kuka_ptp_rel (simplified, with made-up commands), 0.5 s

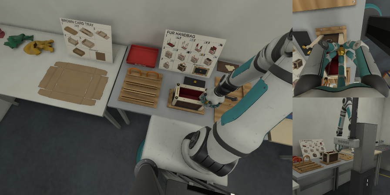R joints 17 26 138 0 16 -140, 383 -101 153, -1 0 -100, -53 84 0, 28, tips 0 -22 146, 21 -7 147, 13 18 146, -13 18 147, -21 -7 147. Torso joints 874. Base. Camera -1 200 938, 38 9 -92, 24 -97 0

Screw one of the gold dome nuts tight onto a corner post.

GRIP(2.4)
SET_thumb({thumb_x 0.0, thumb_y 8.7, thumb_z -0.8})
SET_index({index_x -5.8, index_y 2.4, index_z -0.6})
SET_middle({middle_x -5.5, middle_y -6.4, middle_z -0.2})
SET_ring({ring_x 5.2, ring_y -6.8, ring_z -0.8})
SET_little({little_x 8.2, little_y 3.1, little_z -0.8})
